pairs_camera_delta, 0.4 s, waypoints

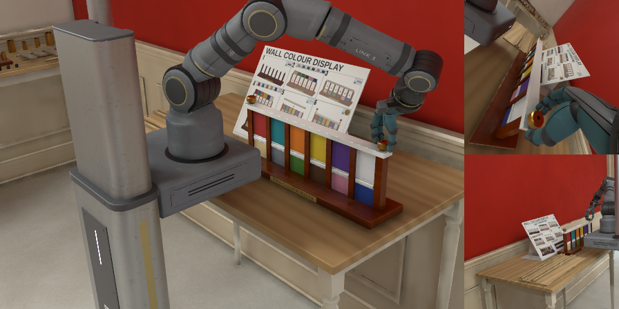R 334 -26 1219, 5 91 41, -22 -39 89, 36, tips 13 15 104, 20 64 105, 5 64 105. Base. Camera 1461, -5 -91 -41

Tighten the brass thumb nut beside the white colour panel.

position x=+0 y=+2 z=+1 rotation rx=-2.3 ry=-34.0 rz=-14.6 grip=+1 thumb thumb_x=+0 thumb_y=+0 thumb_z=+0 index index_x=+0 index_y=+1 index_z=+0 middle middle_x=+0 middle_y=+0 middle_z=+0 | base forward=+0 left=-1 turn_left=+0.0
